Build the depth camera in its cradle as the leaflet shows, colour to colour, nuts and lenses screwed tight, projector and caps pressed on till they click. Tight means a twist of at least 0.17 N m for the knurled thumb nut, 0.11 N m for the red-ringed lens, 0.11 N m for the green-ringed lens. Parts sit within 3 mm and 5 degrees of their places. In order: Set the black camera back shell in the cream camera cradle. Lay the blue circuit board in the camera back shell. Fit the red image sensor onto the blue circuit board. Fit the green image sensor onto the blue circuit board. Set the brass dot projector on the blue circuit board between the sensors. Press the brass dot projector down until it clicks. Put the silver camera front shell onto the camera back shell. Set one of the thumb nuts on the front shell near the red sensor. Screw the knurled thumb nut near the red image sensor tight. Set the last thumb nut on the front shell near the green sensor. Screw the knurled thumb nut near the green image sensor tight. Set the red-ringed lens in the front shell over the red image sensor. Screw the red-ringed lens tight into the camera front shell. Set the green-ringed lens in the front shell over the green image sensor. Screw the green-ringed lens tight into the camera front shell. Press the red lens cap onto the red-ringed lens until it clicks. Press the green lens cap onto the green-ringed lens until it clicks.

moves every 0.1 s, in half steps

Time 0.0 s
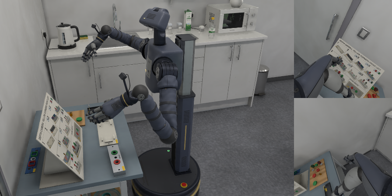C528 R400652680492564423414535538096t515488623i521606624m504606625r487607622l472604602e469651764 L441656515430546554556488582096t515512623i521394624m504394625r487393622l472396602e524703525

hold
hold
L495502506498502501500
L488504514496506499500
L480506523494510500500e485500500
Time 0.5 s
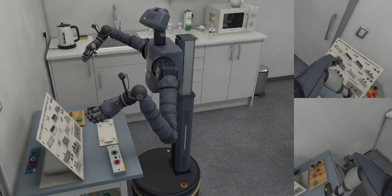C528 R400652680492564423414535538096t515488623i521606624m504606625r487607622l472604602e469651764 L439657517432547556558489581096t515512623i521394624m504394625r487393622l472396602e524703525

L473508529491514498500e478502503
L466510540489520499500e474500504
L461512549487524500500e472500504
L455512559484526501500e468500505
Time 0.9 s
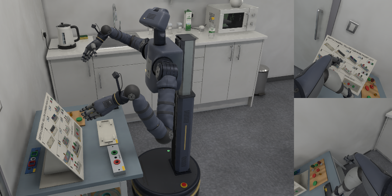C528 R400652680492564423414535538096t515488623i521606624m504606625r487607622l472604602e469651764 L432660527441553561570496571096t515512623i521394624m504394625r487393622l472396602e518703525

L452514569479530500500e464500505
L451516580477534501500e460498506
L452516590476536503500e456498507
L452514598472538504500e453496510
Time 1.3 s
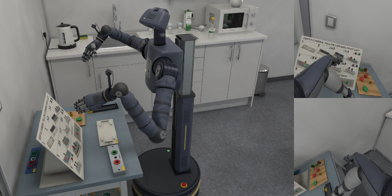C528 R400652680492564423414535538096t515488623i521606624m504606625r487607622l472604602e469651764 L422663545457564564586508551096t515512623i521394624m504394625r487393622l472396602e510702527

L455516606469542507500e451494511
L461518612467546508500e451492511
L467520619467546508500e448490509
L472522621466548510500e447486512
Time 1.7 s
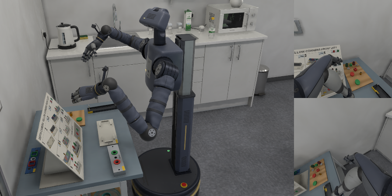C528 R400652680492564423414535538096t515488623i521606624m504606625r487607622l472604602e469651764 L414668569474577558597521516096t515512623i521394624m504394625r487393622l472396602e499700529

L481524623462548513500e447484512
L489526622460550514500e449482511
L496530618461550516500e450480513
L502534612461550516500e452478513
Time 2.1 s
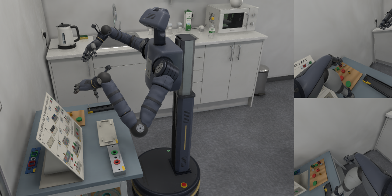C528 R400652680492564423414535538096t515488623i521606624m504606625r487607622l472604602e469651764 L412675594484590540592529473096t515512623i521394624m504394625r487393622l472396602e487696531

L509538606461548516500e453476512
L515540598462548518500e457474511
L520542588463546517500e461476510
L523544577465544517500e464476511
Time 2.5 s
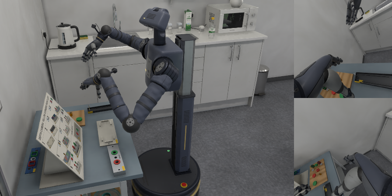C528 R400652680492564423414535538096t515488623i521606624m504606625r487607622l472604602e469651764 L415684614483597519572525435096t515512623i521394624m504394625r487393622l472396602e477691534

L524546566467542514500e466474510
L523544556469540514500e469474509
L523542547471536515500e471476509
L522540537474532512500e475478507
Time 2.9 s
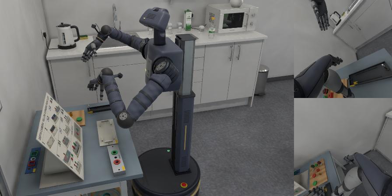C528 R400652680492564423414535538096t515488623i521606624m504606625r487607622l472604602e469651764 L420694625475597501548514413096t515512623i521394624m504394625r487393622l472396602e470685536

L519538528476528509500e479480506
L516534520480524508500e485482505
L515528516483520507500e488488502
L512520511487516506500e489488503
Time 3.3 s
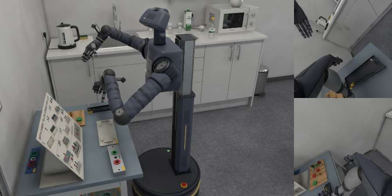C528 R400652680492564423414535538096t515488623i521606624m504606625r487607622l472604602e469651765 L423701628469595492532502405096t515512623i521394624m504394625r487393622l472396602e466681537

L509514508493512504500e494492500
L503508503497506503500
L502504499498502501500
hold
hold
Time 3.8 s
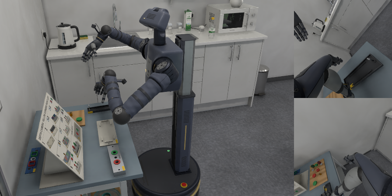C528 R400652680492564423414535538096t515488623i521606624m504606625r487607622l472604602e469651764 L424702629467594490528500404096t515512623i521394624m504394625r487393622l472396602e465680537

hold
L500500500i499500500m500505500r500501500
Li497500500m500529496r500518501l500505503
Li496500500m501553477r501547490l503533506
Li495500500m502553460r502563461l507560489
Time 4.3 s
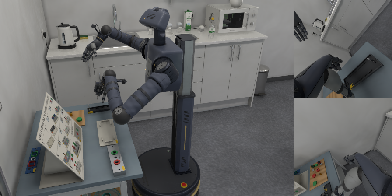C528 R400652680492564423414535538096t515488623i521606624m504606625r487607622l472604602e469651764 L423702629467594490528500404081t515512623i518395624m505437612r488428618l474417609e465680537

Lm502531455r502544450l507557460
Lm501511471r501518457l502530455
Lm500501489l501505469
Lm500501497r501500493l501499489
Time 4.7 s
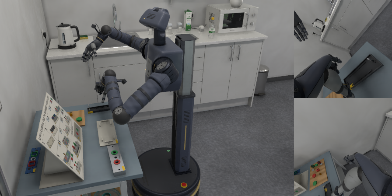C528 R400652680492564423414535538096t515488623i521606624m504606625r487607622l472604602e469651764 L424702629467594490528500404072t515512623i515395624m506456576r489460567l478461562e465680537

R500500500502500501500 L500502500t500497501i500508502r501500498l501500496
R502498508514494511500 L500522500t500489502i500517502
R503496518525484522500 L500544500t500489501i500515501
R504496526539478532500 L502550499t500488500i500504500
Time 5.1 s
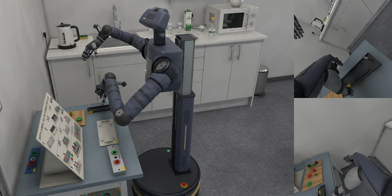C528 R400652683490572432409521535096t515488623i521606624m504606625r487607622l472604602e471649766 L423708629467594490528500404053t515502625i515411626m506457575r490460566l479461560e467682537

R504500528547474538500e561408523 L502548501t500496500i500499500
R505516530549470539500e585368518 L500530500t500493501i500509500m500500499r500500499l500500499
R506534534551468537500e586376508 L502510499t500497500i500502500
R505560538550464535500e570412498 L502500499t500492500i500506500
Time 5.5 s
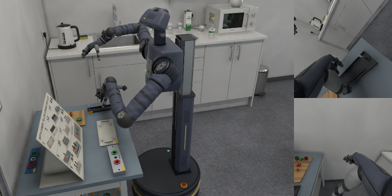C528 R401658691480589459402484513096t515488623i521606624m504606625r487607622l472604602e486626769 L424713629467594490528500404045t515495625i515414626m506457574r491460566l479461559e470686537

R505586538549462531500 Lt500479498i501516499m500500497r500500497l500499498
R505600538549458525500 Lt500501500i500498500m500500501r500500501l500500501
R505602538552458520500 Ll500500501
R505600536553458517500 Lt500512500
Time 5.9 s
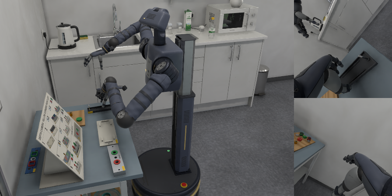C528 R401679700471595487409469473096t515488623i521606624m504606625r487607622l472604602e493619768 L424713629467594490528500404042t515492625i515413626m506457574r491460566l478461560e470686537

R506594534551460516500
R504576528541468513500
R502556520530478508500
R502530512516488504500
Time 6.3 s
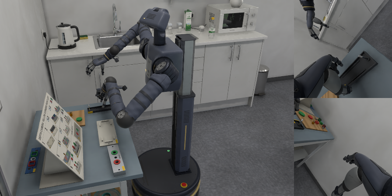C528 R402694706465593506420473446096t515488623i521606624m504606625r487607622l472604602e490622769 L424713629467594490528500404046t515495625i515412626m506457575r491460566l478461560e470686537

R501510504
R500500500502500499500
hold
R500498500500500500500
hold
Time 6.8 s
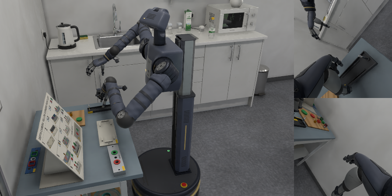C528 R402695707465593507420474445096t515488623i521606624m504606625r487607622l472604602e490622768 L424713629467594490528500404046t515495625i515412626m506457575r491460566l478461560e470686537

L500502500
L501518502
L501538504
L501544504
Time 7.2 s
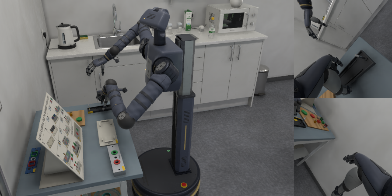C528 R402695707465593506420474445096t515488623i521606624m504606625r487607622l472604602e490622768 L424719630467594490528500404046t515495625i515412626m506457575r491460566l478461560e471687537

L501536502
L500520500
L499508498
hold
hold
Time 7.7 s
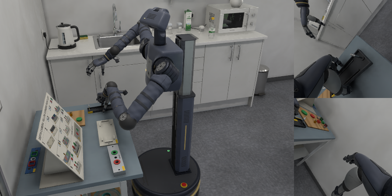C528 R402694707464593506421473445096t515488623i521606624m504606625r487607622l472604602e490622768 L424722630467594490528500404046t515495624i515412626m506457575r491460566l478461560e472689538

L499502498t500495500i500503500
L499498498
hold
Lt501496500i501504500
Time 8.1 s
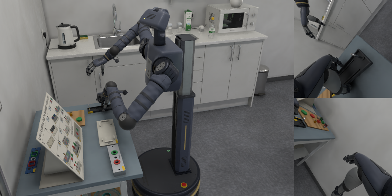C528 R402695707465593506420474445096t515488623i521606624m504606625r487607622l472604602e490622768 L424721630467594490528500404041t515491624i514414626m506457575r491460566l478461560e472689538

Lt501496500i501504500
Lt500496500
Lt500496500i500504500
Lt500502500i500505500
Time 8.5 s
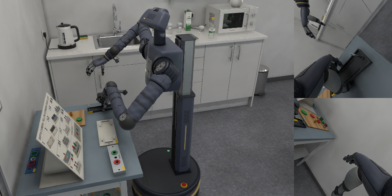C528 R402695707465593506420474445096t515488623i521606624m504606625r487607622l472604602e490622768 L424721630467594490528500404035t515487624i515418626m506457575r491460566l478461560e472689538

hold
Lt500495500i500505500m500500499r500500499
Lt501482498i501515498m500500497r500500497l501499498
Lt502471495i503524495
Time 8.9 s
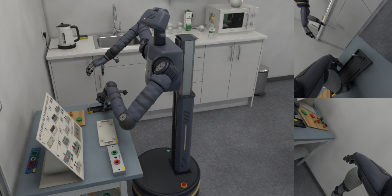C528 R402695707465593506420474445096t515488623i521606624m504606625r487607622l472604602e490622768 L424721630467594490528500404033t515487624i515421626m506457573r491460565l479461559e472689538

Lt502471494i503527493m500500497r500500497l501500497
Lt502470493i503530492m500500497r500500497l500500497
L500496500m500500497
L501476496500498500500m500500497r499500497l500500498
L503454489502494499500i504529493m500500497r499500497l500499498
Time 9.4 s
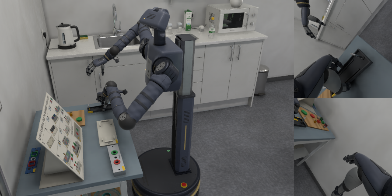C528 R402695707465593506420474445096t515488623i521606624m504606625r487607622l472604602e490622768 L424720630467594490529500404032t515486624i514422625m506457569r490460561l479460555e472688537

L507448467503478497500
L512452442505460494500m500500497r500499497l500499498
L514462429504452493500
L515474426504452493500m500500497l500499498
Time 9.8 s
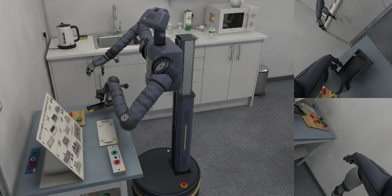C528 R402695707465593506420474445096t515488623i521606624m504606625r487607622l472604602e490622768 L426710619473595486551502414032t515486624i516421625m506457565r490459558l478459553e475687532

L515484426503452495500
L515492426501450496500m500499498r500499499
L515496426501450496500
L514498427499450496500
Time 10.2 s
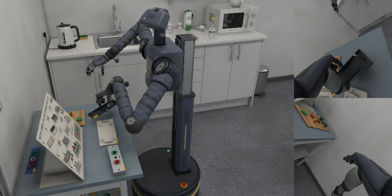C528 R402695707465593506420474445096t515488623i521606624m504606625r487607622l472604602e490622768 L430707603483597480578501438032t515486624i516421625m506456563r490458556l478458552e482687525

L515500426497450497500m500499500r500498499l500500499
L515500426498450499500e527494477
L515502426496450499500
L514502427494450500500
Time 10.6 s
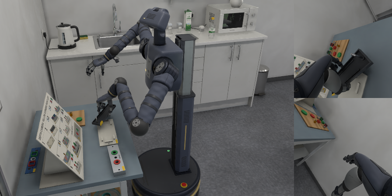C528 R402695707465593506420474445096t515488623i521606624m504606625r487607622l472604602e490622768 L433707587493596475596500471033t515486624i516421625m506455563r490457556l478458551e489686521

L514506429494450500500
L514510427494452500500
L515518426492452500500
L515524431490454501500
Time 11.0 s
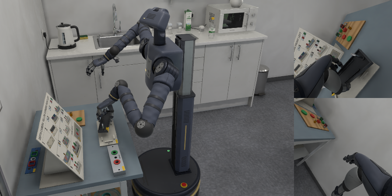C528 R402695707465593506420474445096t515488623i521606624m504606625r487607622l472604602e490622769 L437710571503595470600499507033t515486624i516421625m506455563r490457556l478458551e495687518

L510532451492466500500
L505534474494482500500
L502524491
hold
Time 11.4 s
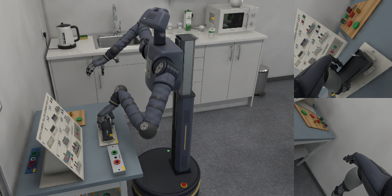C528 R402695707465593506420474445096t515488623i521606624m504606625r487607622l472604602e490622769 L439716563508594467597500523033t515486624i516421625m506455563r490457556l478458551e498688517

hold
hold
L501502504501498502500
L501504504
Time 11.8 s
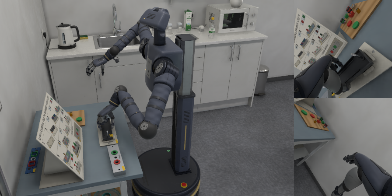C528 R402695707465593506420474445096t515488623i521606624m504606625r487607622l472604602e490622769 L439716564507594467597501524033t515486624i516421625m506455563r490457556l478458551e498689517

Lt503470493
L499500502
L499500502
L498502501
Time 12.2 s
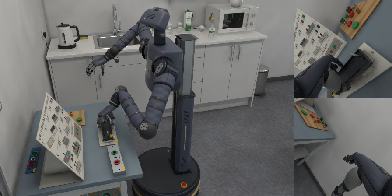C528 R402695707465593506420474445096t515488623i521606624m504606625r487607622l472604602e490622769 L439717564507594467597501524033t516486624i516421625m506455563r490457556l478458551e498689518

L499502498
L501502498
hold
L502500501
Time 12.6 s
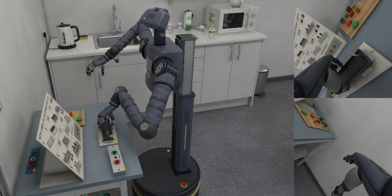C528 R402695707465593506420474445096t515488623i521606624m504606625r487607622l472604602e490622769 L439717564507594467597501524033t516486624i516421625m506455563r490457556l478458551e499689518

hold
L501500502
hold
L498500501
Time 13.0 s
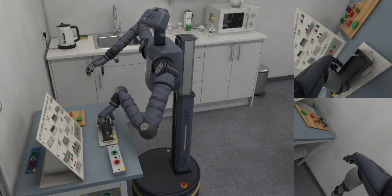C528 R402695707465593506420474445096t515488623i521606624m504606625r487607622l472604602e490622769 L439717564507594467597501524033t516486624i516421625m506455563r490457556l478458551e499689518

L500500500
L500502500
hold
hold
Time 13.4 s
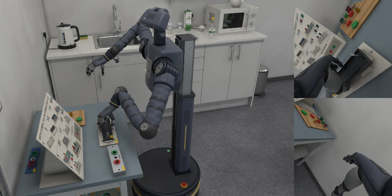C528 R402695707465593506420474445096t515488623i521606624m504606625r487607622l472604602e490622769 L438718564507594467597501524033t516486624i516421625m506455563r490457556l478458551e499690518

hold
hold
L499500498
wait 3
L501500498
L502500499
hold
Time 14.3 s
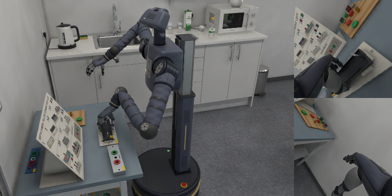C528 R402695707465593506420474445096t515488623i521606624m504606625r487607622l472604602e490622769 L439718564507594467597501524033t516486624i516421625m506455563r490457556l478458551e499689518

L501500502
L499500502
L498500501e495494497
hold
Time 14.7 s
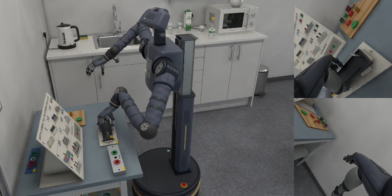C528 R402695707465593506420474445096t515488623i521606624m504606625r487607622l472604602e490622769 L438718564507594467597501524033t516486624i516421625m506455563r490457556l478458551e499689518

hold
L502500499
hold
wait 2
L500504500
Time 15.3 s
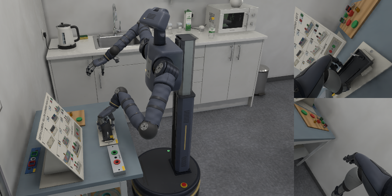C528 R402695707465593506420474445096t515488623i521606624m504606625r487607622l472604602e490622769 L439718564507594467597501524033t516486624i516421625m506455563r490457556l478458551e499689517

L500510500
L500508500
hold
L500504500
R499500498
Lt503477496i501522496
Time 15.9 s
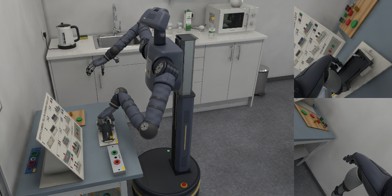C528 R402695707464593506420473445096t515488623i521606624m504606625r487607622l472604602e490622769 L438719564507594467597501524033t515486624i515421625m506455563r490457556l478458551e499689517

Lt501492499i500508499
Lt500501500i500499500
Lt500502500i501498500
Lt501503500i501497500
Lt501504500i501497500
Lt501508500i500493500m500501505r500502504l501501504
Li499493500m500501506l500501503
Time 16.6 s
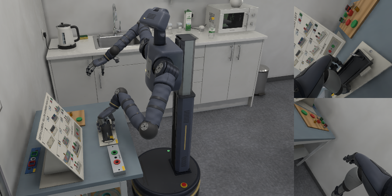C528 R402695707465593506420474445096t515488623i521606624m504606625r487607622l472604602e490622769 L438719564507594467597501524042t514492624i516414625m506456565r490458558l478459553e499689517

Lt501506500i499493500m500500506r500502507l501502506
R500500500 Li499497500m500500506r500501504l500500503
Lt502502500i500502500m500501505r500500504l500500503
Li500504500m500501504r500500502l500500502
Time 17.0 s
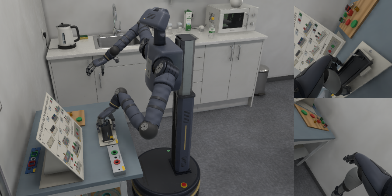C528 R402695707465593506420474445096t515488623i521606624m504606625r487607622l472604602e490622769 L438720564507594467597501524046t514495624i515411625m506456573r490459563l478460557e499689517

L502500499r500500502
Lt502498501r500501502l501501502
L500498500t501489500i500508500m500500499r500501500l501501500
L500486500t501482499i501515499m500500497r500500497l501500498
